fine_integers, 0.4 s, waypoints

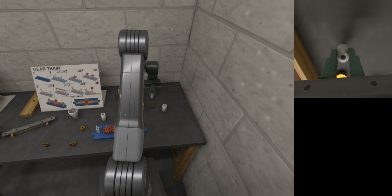R 607 -261 50, 0 0 -100, -17 -98 0, 18. Base. Camera -88 -24 705, 70 -20 -69, -27 -96 0
60717,-26120,5019,31276,-2737,6,1836,0,0,0

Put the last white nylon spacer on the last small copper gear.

58731,-24954,12944,31281,-2737,-24,45,4,12,0
